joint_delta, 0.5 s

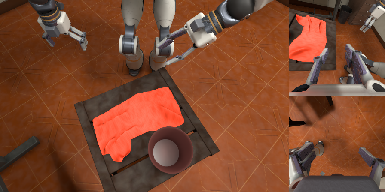R joints 170 11 -21 144 -39 13 16, 257 -311 497, -4 0 -100, 0 -100 -1, 120. L joints 170 40 14 141 109 -13 -2, 345 74 588, 17 -74 -65, -83 -47 31, 50. Torso joints 195. Camera 714 10 1029, -42 -1 -91, -5 100 2

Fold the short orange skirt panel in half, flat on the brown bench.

R496498501498496503506500 L457613725459225849932500 T501
